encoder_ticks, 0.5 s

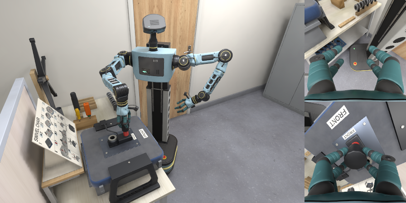R joints 82 5 -76 54 -104 96 -141, 573 -29 987, 0 0 -100, 99 14 0, 30, tips 19 -23 130, 19 24 130, -19 25 131, -19 -24 130. L joints 35 110 -100 134 145 -38 -44, 147 231 872, -5 -80 -60, -100 7 0, 59, tips 19 38 131, 19 -37 131, -19 -37 131, -19 37 131. Torso joints 722. Base. Camera 1299 366 1635, -81 -25 -52, -28 96 -2
2987,2108,1186,2664,863,3144,442,30,19,-23,130,19,24,130,-19,25,131,-19,-24,130,2444,3302,910,3573,3693,1621,1546,59,19,38,131,19,-37,131,-19,-37,131,-19,37,131,722,0,0,2048

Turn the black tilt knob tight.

2970,2107,1222,2668,829,3161,1197,15,18,2,118,19,-16,107,-19,-16,108,-19,16,108,2444,3303,909,3575,3692,1623,1546,60,19,38,131,19,-38,131,-19,-38,131,-19,38,131,722,0,0,2048
